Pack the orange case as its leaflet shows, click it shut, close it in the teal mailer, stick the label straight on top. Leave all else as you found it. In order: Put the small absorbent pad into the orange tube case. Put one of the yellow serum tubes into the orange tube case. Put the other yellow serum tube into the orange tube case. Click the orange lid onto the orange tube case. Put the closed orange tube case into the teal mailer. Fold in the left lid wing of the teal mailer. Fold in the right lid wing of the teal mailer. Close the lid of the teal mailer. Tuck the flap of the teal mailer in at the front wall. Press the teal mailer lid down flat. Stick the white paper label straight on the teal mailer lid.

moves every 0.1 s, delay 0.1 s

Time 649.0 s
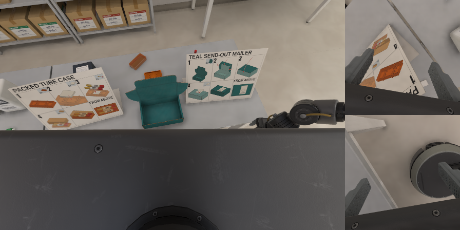C570 R608688290500600500500500400110e650573277 L314638307500600500427500568088e343548258

L473505463500519500500
L474504463500519501491
L474504464500519501500
L474504463500518501496
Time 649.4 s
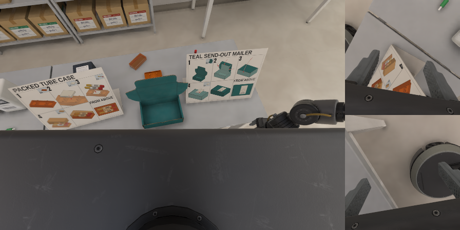C570 R608688290500600500500500400110e650573277 L304640293500600500447500585070e342549251

L477504468500515500500
L482503475500512500500
L489501486500508500500
hold
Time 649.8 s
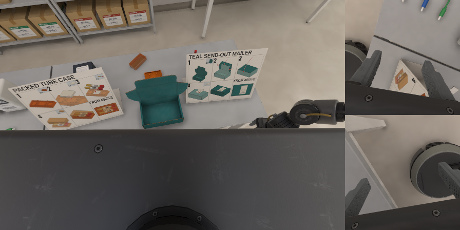C570 R608688290500600500500500400110e650573277 L295641281500600500465500594066e342550247

hold
hold
hold
hold
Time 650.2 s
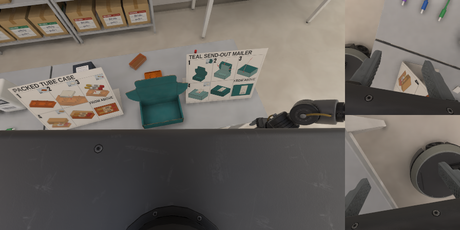C570 R608688290500600500500500400110e650573277 L294641279500600500469500595066e341550247

hold
L500502500
hold
hold
hold
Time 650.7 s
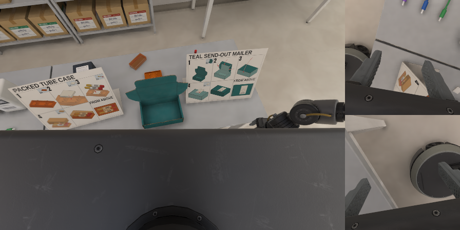C570 R608688290500600500500500400110e650573277 L294642279500600500468500595066e342550247

B502500499
B509500497
B522500493
B536500489
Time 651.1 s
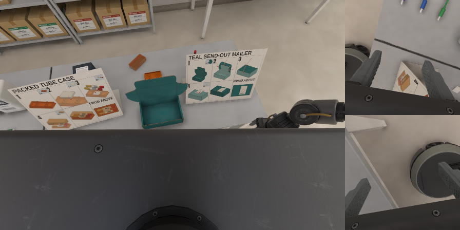C570 R608688291500600501500501400110e650573278 L294642280500600501468499595066e342550247

B549499485
B558499481
B565499480
B566499481
